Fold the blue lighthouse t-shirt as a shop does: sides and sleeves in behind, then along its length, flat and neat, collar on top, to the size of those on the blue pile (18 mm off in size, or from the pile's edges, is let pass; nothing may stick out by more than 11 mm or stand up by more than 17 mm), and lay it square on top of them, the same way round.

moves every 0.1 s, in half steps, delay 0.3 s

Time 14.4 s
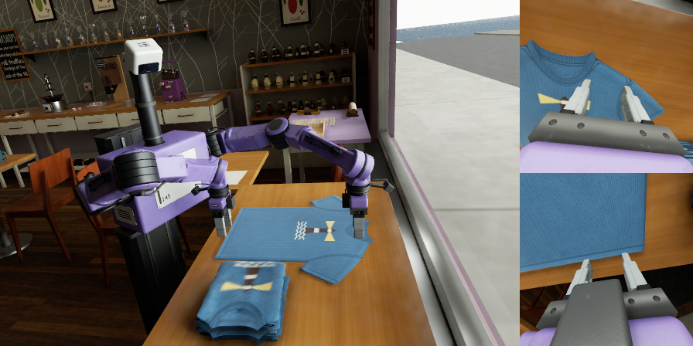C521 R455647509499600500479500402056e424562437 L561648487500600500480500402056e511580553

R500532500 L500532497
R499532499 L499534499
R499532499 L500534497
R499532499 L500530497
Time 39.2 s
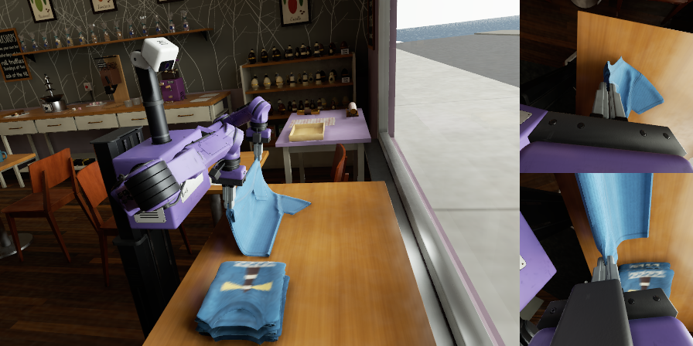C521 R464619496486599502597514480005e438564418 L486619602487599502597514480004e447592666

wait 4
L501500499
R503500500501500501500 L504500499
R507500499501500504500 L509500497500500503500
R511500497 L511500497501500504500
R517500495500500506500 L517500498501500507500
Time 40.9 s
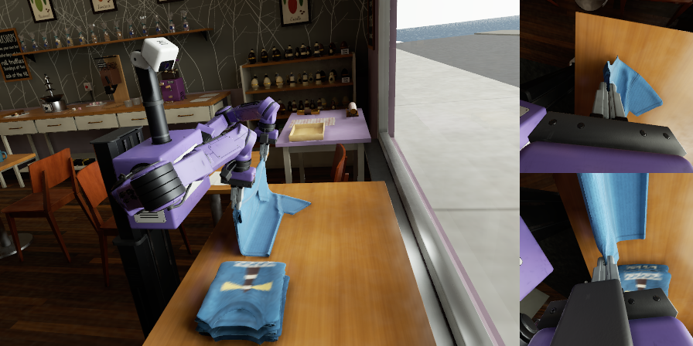C521 R470620495479598504596521480005e441566419 L492619601479598505596521480004e453581663

R523510495503500509500 L524510493501500507500e523474484
R523514495503500509500 L523514495500500508500
R521514493503500509500 L521516496501500510500
R521516496501500510500 L521516496503500509500
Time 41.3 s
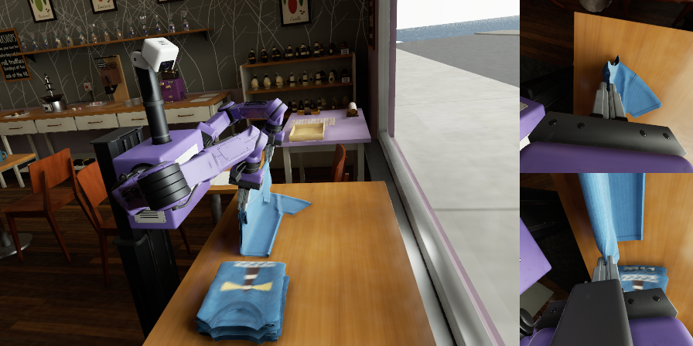C521 R474621494474596505594527480005e444566421 L496621600474596506594527481004e457576661

R521518496501500510500 L521518496503500509500
R521520496501500507500 L520520495503500509500
R520522495501500507500 L520520495501500510500
R520522495503500509500e517522506 L520522495501500507500
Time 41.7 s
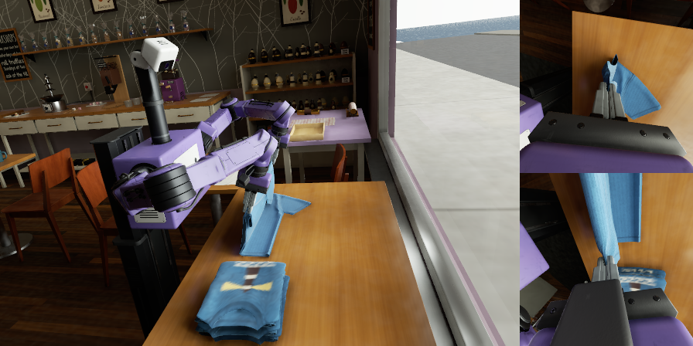C521 R478623493468595507593532481005e446568422 L500623599468595507593532481004e461572658

R520524495503500509500 L518522496501500507500
R518524496503500509500 L518524496501500507500
R518526496501500510500 L520524498503500509500
R518526496501500510500 L518526496503500509500
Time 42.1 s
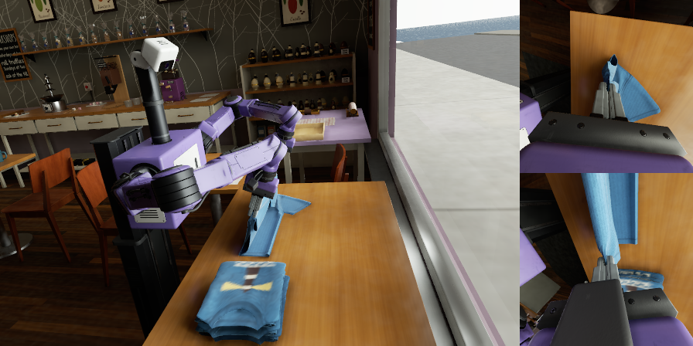C521 R482627493464593507591537481005e449570423 L504627598463593508591538481004e465570654

R518526496501500507500 L518528496503500509500
R518526496501500507500 L518528496501500507500
R517526495501500507500 L520526495501500507500
R518528496503500509500 L518526496501500507500
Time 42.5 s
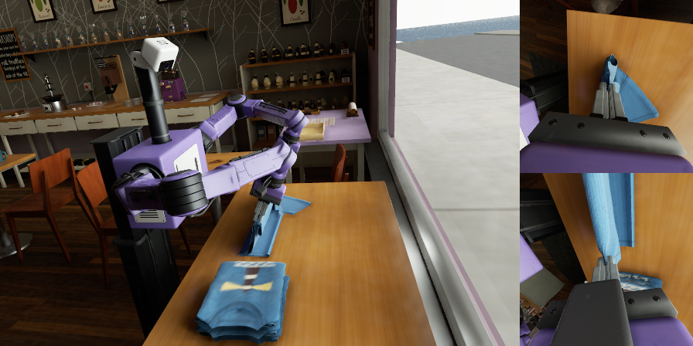C521 R485631492458591508589542481005e452573425 L507631598459591509589542482004e470569651

R520528495503500509500 L518526496501500507500
R520528495501500507500 L518526496501500507500
R520526495501500507500 L520526495501500507500
R518526496501500507500 L521526496503500509500
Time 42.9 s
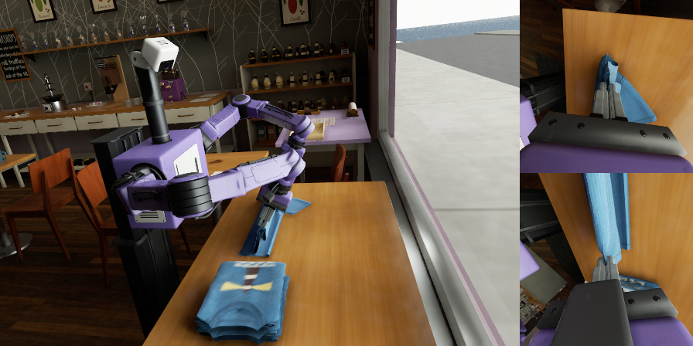C521 R488635491454588509587547482005e455576427 L510635597454589510587547482004e474569647

R518524496501500507500 L521526496501500507500
R520524495501500507500e517526515 L521524496501500507500
R521522496501500507500e514522514 L520524495501500507500
R521522496501500507500 L520520495501500507500
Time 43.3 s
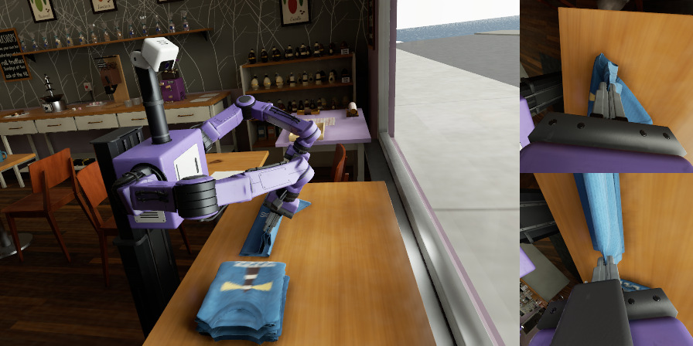C521 R491640490450586510584551482005e457579429 L513640596450586510584551482004e479570643

R521522496501500507500 L521520496501500507500
R521520496501500507500 L523520495501500507500
R523520495501500507500 L523520495501500507500
R523518495501500507500 L523520495503500506500
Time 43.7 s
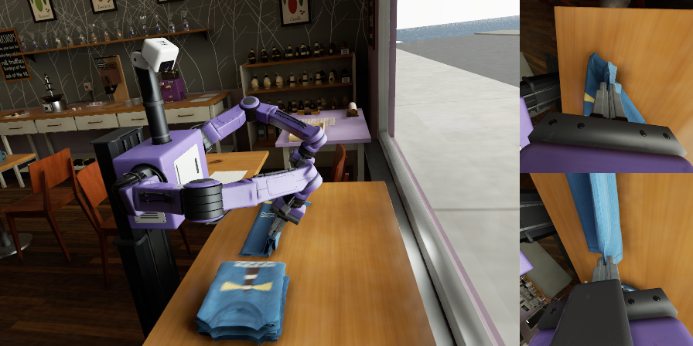C521 R495644490446584511582555483005e461583433 L517644596446583511582555483004e484572637

R523518495 L523518495503500506500
R523518495503500506500 L523518495503500506500
R523518495503500506500 L524518496500500506500
R523518495501500507500 L524518496500500506500
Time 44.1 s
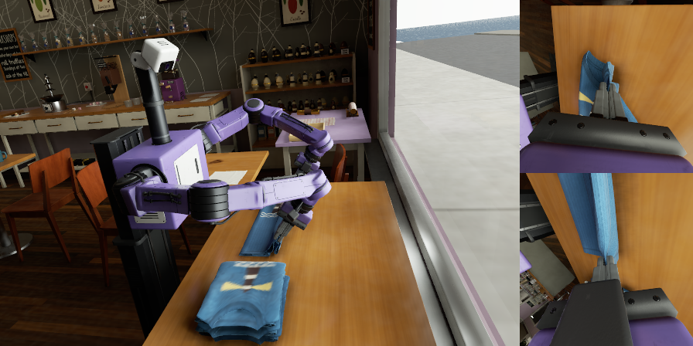C521 R499648489443581512579559483005e464585437 L521648595443581512579559483004e488574631

R523518495500500506500 L524518496501500504500
R521516496500500506500 L521516496501500504500
R520514495 L518514496501500504500
R516512496500500503500 L516510496
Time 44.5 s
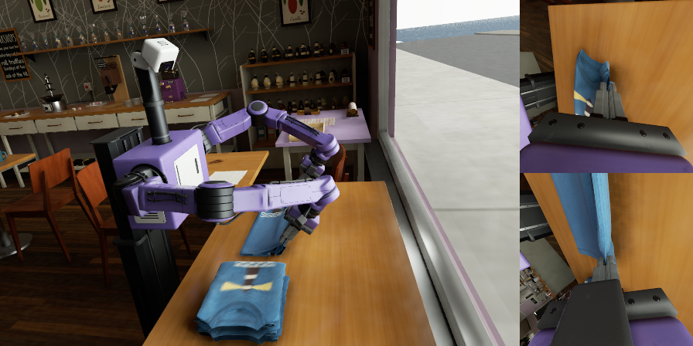C521 R503650488440579513577561484005e466587440 L525651594440579512577561484004e491576627

R513510496 L513508496501500504500
R510506499501500501500 L509506497
R507504499501500501500 L506504497
L503502500
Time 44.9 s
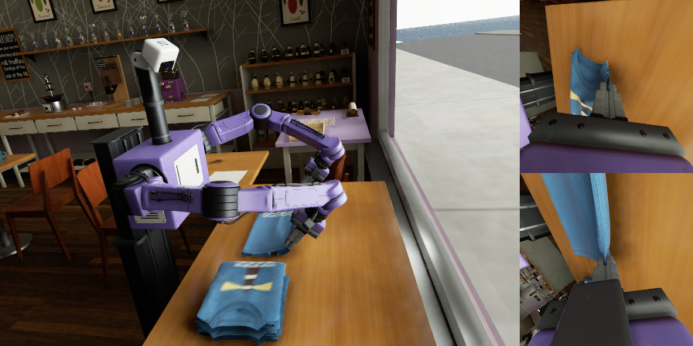C521 R506653487438577513576563484005e468589444 L528653593438577513576563484004e494578622

hold
hold
hold
L500500500
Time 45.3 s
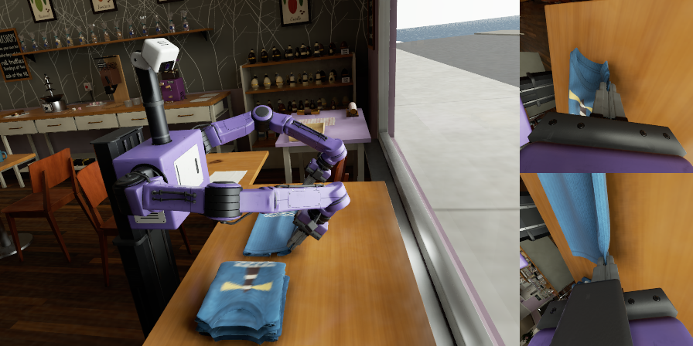C521 R508654487437577513575564484005e469590446 L530654593437577513575564484004e495579620

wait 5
R501500499 L503500500
R506502497 L506502500
R511502497 L510502499
R514504497 L513504496
R518504496 L517504495
R520506495 L520506495
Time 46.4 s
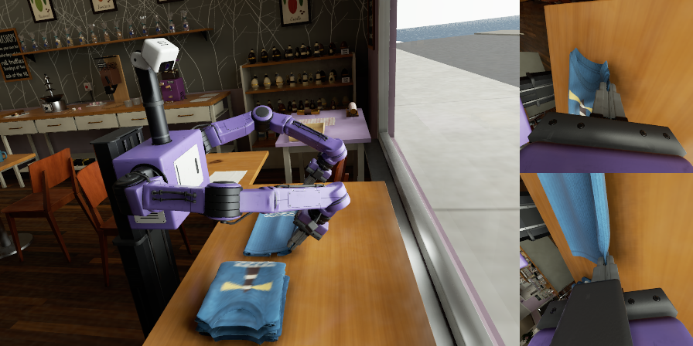C521 R508654487437577513575564484005e469590446 L530654593437577513575564485004e495580619

R520506495 L521506496
R520506495 L521504496
R520504495 L520504495
R518504496 L518504496
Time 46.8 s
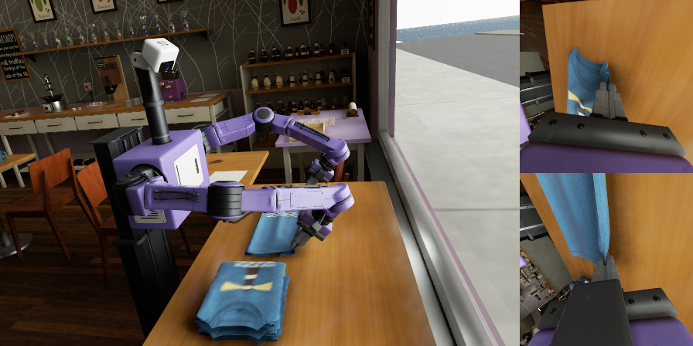C521 R511655486437577513575564484005e470591450 L533655592437576513575564484004e497582615

R516504499 L516504496
R511502497 L511504497
hold
hold
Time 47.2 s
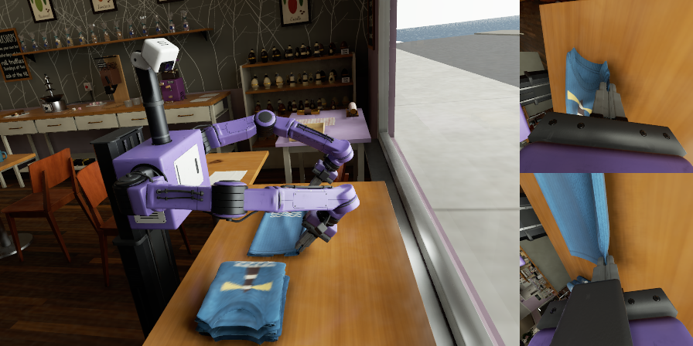C521 R514656486437577513575564484005e472593453 L536655592437577513575564484004e498583612

R500500500
hold
hold
hold
R501500499 L503500500
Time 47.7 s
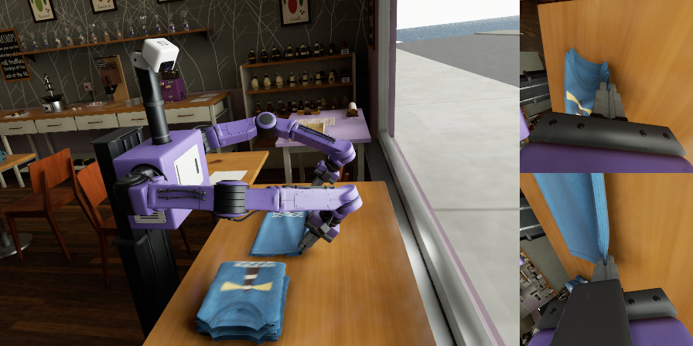C521 R516656485437577513575564484005e472593455 L538656591437577513575564484004e498585610

R504502499 L504500499
R509502497 L509502497
R510502499 L511502497
R510502499 L511502497
R509502497 L508502500
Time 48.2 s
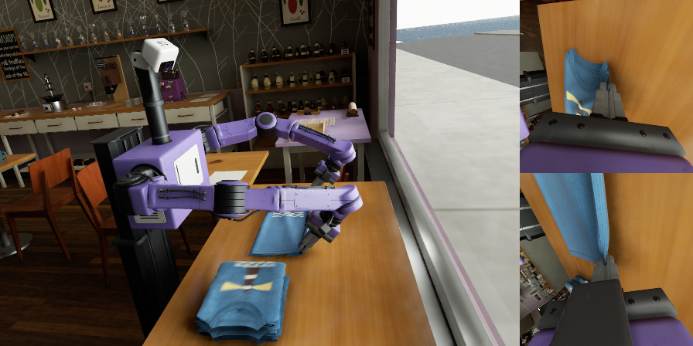C521 R516656485437577513575564484005e472593456 L538656591437577513575564484004e498585610

L504500499
L501500499
hold
L500500500
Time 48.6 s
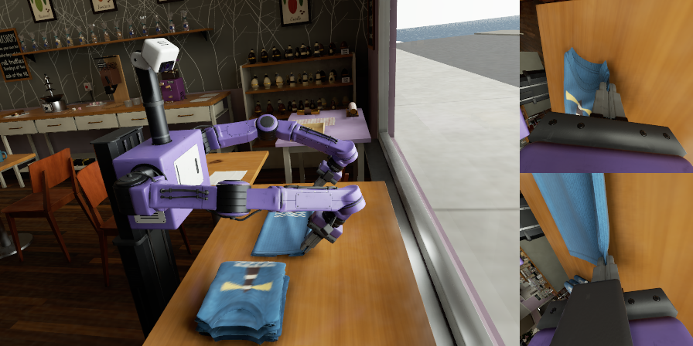C521 R518656485437577513575564484005e473595458 L540656591437577513575564484004e499587607

hold
hold
R500500500500500500516 L500500500500500500516
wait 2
R500500500
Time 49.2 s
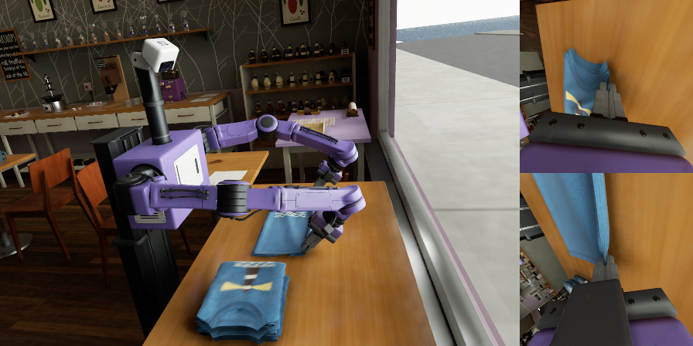C521 R518656485437577513575564484021e473595459 L540657591437577513575564484004e499587607

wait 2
R501498499 L500498500
R504496499 L503496500
R507494499499500499500 L507494499500500497500
R511490497499500496500 L513490496500500494500
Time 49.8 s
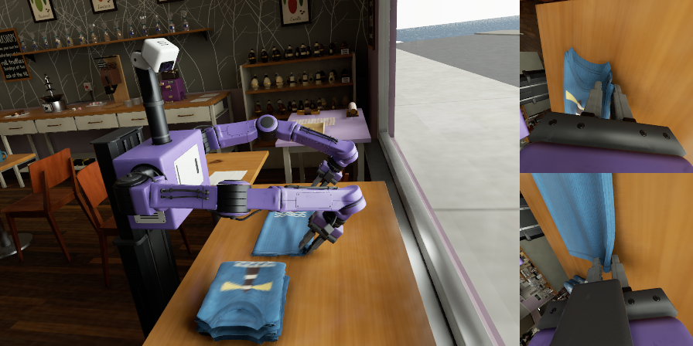C521 R518656485437577513575564484021e473595459 L540657591437577513575564484020e499587607

R517486498497500491500 L518486496497500491500
R521480496497500489500 L520480495497500489500
R521478496497500489500 L521476496497500489500
R520476495499500487500 L521476496497500486500
